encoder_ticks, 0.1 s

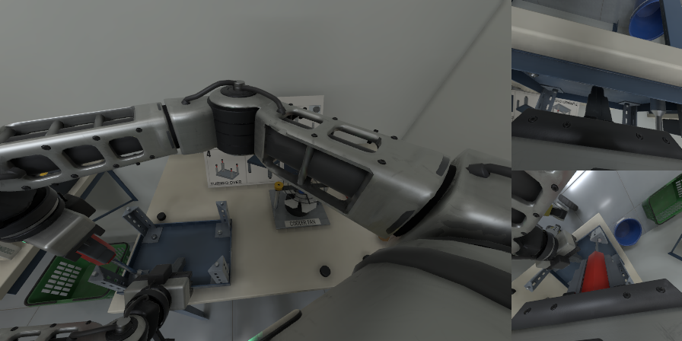R joints 88 -17 -87 75 -92 93 -45, 335 176 177, 0 1 -100, 68 73 0, 29. L joints 64 39 -124 134 -10 -78 101, 318 82 18, 67 -27 -70, 37 93 0, 0. Torso joints 484. Base. Head -26 46. Camera 112 -35 499, 63 -30 -72, -44 -90 0
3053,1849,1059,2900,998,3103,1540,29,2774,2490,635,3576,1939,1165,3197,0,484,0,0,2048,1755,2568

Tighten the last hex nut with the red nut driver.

3053,1849,1060,2898,999,3108,1835,0,2772,2488,634,3571,1945,1169,3197,0,484,0,0,2048,1753,2567
